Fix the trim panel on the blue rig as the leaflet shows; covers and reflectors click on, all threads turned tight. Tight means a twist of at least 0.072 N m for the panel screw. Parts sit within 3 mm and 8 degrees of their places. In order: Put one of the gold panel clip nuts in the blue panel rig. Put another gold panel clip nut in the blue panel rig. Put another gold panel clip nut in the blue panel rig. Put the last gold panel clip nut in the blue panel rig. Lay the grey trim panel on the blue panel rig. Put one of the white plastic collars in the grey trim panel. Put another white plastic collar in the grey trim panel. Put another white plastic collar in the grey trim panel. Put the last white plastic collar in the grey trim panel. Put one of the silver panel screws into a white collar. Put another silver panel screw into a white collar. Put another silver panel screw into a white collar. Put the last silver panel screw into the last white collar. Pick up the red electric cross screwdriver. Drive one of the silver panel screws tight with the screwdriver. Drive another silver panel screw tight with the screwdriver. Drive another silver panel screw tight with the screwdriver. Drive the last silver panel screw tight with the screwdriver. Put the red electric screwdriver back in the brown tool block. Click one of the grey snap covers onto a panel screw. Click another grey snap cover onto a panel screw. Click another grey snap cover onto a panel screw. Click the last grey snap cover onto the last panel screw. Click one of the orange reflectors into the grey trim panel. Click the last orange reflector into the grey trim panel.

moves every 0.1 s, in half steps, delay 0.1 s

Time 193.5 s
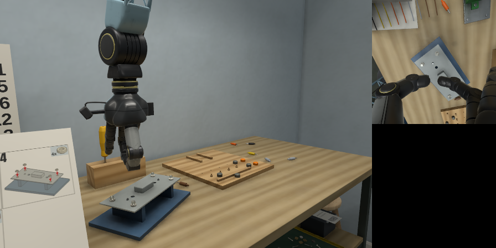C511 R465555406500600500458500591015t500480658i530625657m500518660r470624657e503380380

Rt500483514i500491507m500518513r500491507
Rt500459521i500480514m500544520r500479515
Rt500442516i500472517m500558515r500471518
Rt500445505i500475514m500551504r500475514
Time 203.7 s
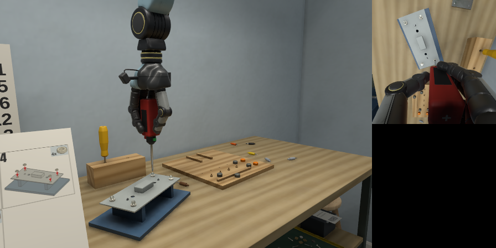C511 R475537442498600502431497572036t500480675i530515676m500539679r470514677e519367402

R500504500
R502504501
hold
hold
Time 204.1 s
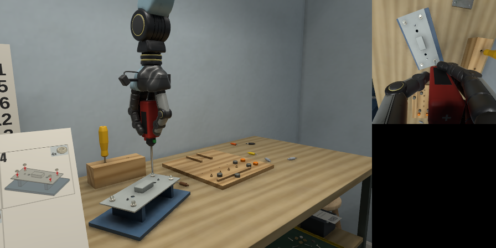C511 R475538442498600502431497572036t500480675i530515676m500539679r470514677e519368402

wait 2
R500506500
R500508500
R501510498
R501512498t500514495m500474493
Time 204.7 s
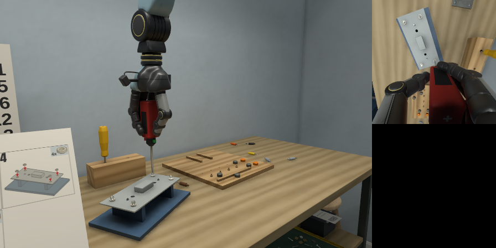C511 R475538442498600503431496572036t500480674i530515676m500539678r470515677e519368402

R501512498
Rt500515494m500472492
R500512500
R500514500
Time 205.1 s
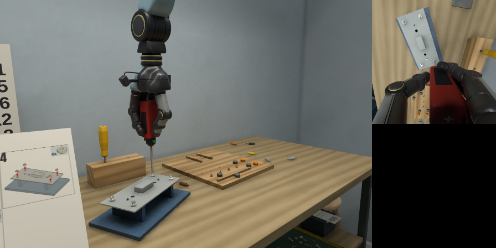C511 R475539442498600503431496572036t500481674i530515676m500539678r470515677e519368402

Ri500499500r500500501
R503512499
Rr500499500
hold
